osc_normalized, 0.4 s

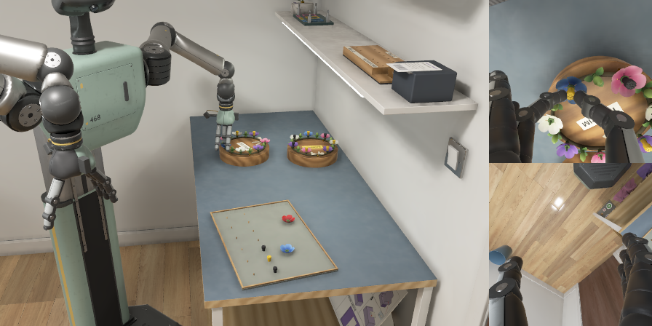R 420 -325 393, 0 0 -100, 0 100 0, 126, tips 0 -75 145, 23 74 147, 0 74 147, -23 74 147. L 20 660 91, 1 -4 -100, -45 89 -4, 7, tips 0 13 144, 23 -87 141, 0 -12 146, -23 -79 145. Base. Camera 1249 -820 944, -54 71 -45, 80 60 -1

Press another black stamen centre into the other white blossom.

[-0.001, -0.004, -0.001, 0.000, 0.000, 0.000, -1.00, 0.000, 0.000, 0.000, 0.000, 0.000, 0.000, 0.000, 0.000, 0.000, 0.000, 0.000, 0.000, -0.004, 0.002, -0.059, -0.021, -0.001, -0.014, 1.00, 0.000, -0.051, -0.031, 0.000, 0.006, 0.004, 0.000, 0.075, -0.053, 0.000, 0.008, 0.007, 0.000, 0.000, 0.000]
